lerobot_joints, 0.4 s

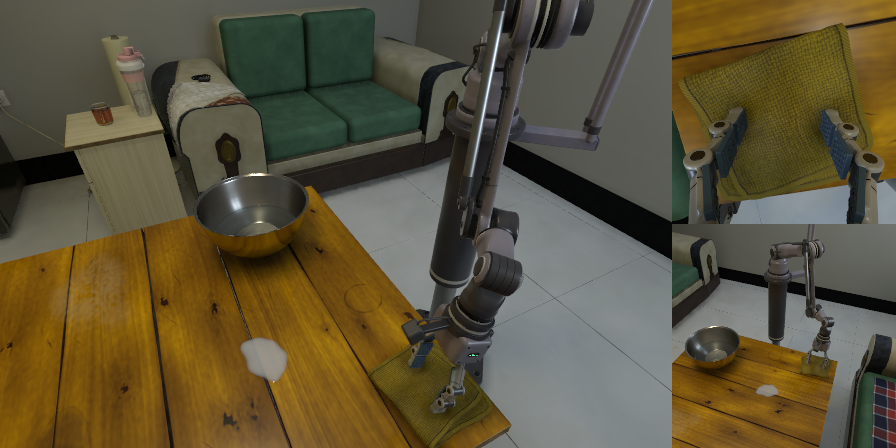R joints -5 70 164 -14 82 -119, 510 -19 641, 16 -24 -96, -83 -56 0, 70. Camera 888 -43 1227, -76 -27 -60, -33 94 -1
{"j1.pos": -4.5, "j2.pos": 70.3, "j3.pos": 164.0, "j4.pos": -14.5, "j5.pos": 81.7, "j6.pos": -118.7, "grip.pos": 66}

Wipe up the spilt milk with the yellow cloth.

{"j1.pos": -4.8, "j2.pos": 70.0, "j3.pos": 164.0, "j4.pos": -14.6, "j5.pos": 81.8, "j6.pos": -118.4, "grip.pos": 55}
